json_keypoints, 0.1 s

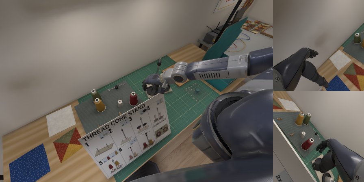R 435 -258 180, 0 0 -100, 85 52 0, 45, tips 15 17 124, 24 76 125, 6 77 125, -10 40 66, -22 39 59. L 444 380 370, 0 0 -100, -100 0 0, 96, tips 15 12 123, 21 -106 124, 4 -106 125, -13 -107 122, -28 -104 102. Base. Head -23 54. Camera 100 -28 735, 54 -23 -81, -39 -92 0
{"right": {"points": [435.2, -258.1, 300.0, 408.0, -275.2, 179.9, 463.0, -241.4, 180.0], "thumb": [14.9, 16.9, 124.4], "index": [24.2, 76.3, 125.4], "middle": [6.1, 76.6, 124.8], "ring": [-10.2, 40.1, 65.9], "little": [-21.7, 39.4, 59.3]}, "left": {"points": [443.9, 380.3, 490.3, 385.5, 380.1, 370.6, 501.5, 380.1, 370.1], "thumb": [15.1, 12.0, 123.1], "index": [21.1, -105.7, 124.2], "middle": [4.0, -106.2, 125.3], "ring": [-12.5, -106.9, 121.5], "little": [-28.1, -104.4, 102.2]}, "base": [0.0, 0.0, 0.000], "head": [-0.399, 0.948]}

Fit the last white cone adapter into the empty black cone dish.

{"right": {"points": [440.1, -208.5, 290.5, 413.2, -227.2, 170.6, 466.3, -190.0, 170.4], "thumb": [14.9, 17.0, 124.4], "index": [24.2, 76.4, 125.4], "middle": [6.1, 76.7, 124.8], "ring": [-10.3, 40.0, 65.9], "little": [-21.2, 39.0, 59.0]}, "left": {"points": [443.8, 380.0, 490.4, 385.4, 379.8, 370.6, 501.4, 379.7, 370.2]}, "base": [-0.1, -0.1, 0.000], "head": [-0.396, 0.947]}
